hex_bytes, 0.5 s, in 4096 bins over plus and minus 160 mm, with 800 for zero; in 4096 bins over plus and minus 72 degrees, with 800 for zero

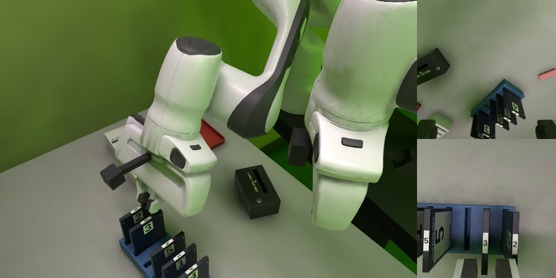R -106 535 428, -32 89 -32, -69 1 72, 14. L 153 408 356, -4 100 5, -19 5 -98, 80. Camera 684, 0 67 74, 100 0 0

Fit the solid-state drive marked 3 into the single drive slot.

8117EC81C7E7807826D1D801801800800800800000
